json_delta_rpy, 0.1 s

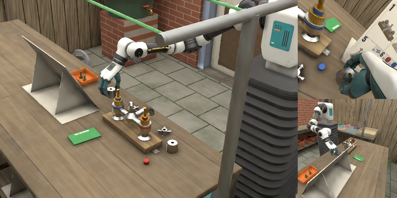R 487 -568 63, 0 0 -100, 100 -10 0, 39, tips 15 20 124, 24 74 125, 6 74 125, -10 40 60, -21 41 54. Base. Camera 1464 645 949, -61 -60 -51, -71 70 2

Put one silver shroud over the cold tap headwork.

{"arm": {"position": {"x": 5.8, "y": 10.4, "z": 16.0}, "grip": 0.25, "thumb": {"thumb_x": -0.2, "thumb_y": -3.2, "thumb_z": 1.5}, "index": {"index_x": 0.1, "index_y": 1.6, "index_z": 0.5}, "middle": {"middle_x": 0.1, "middle_y": 2.0, "middle_z": 1.0}, "ring": {"ring_x": 0.1, "ring_y": 0.5, "ring_z": -1.3}, "little": {"little_x": 0.0, "little_y": -0.1, "little_z": -1.0}}}
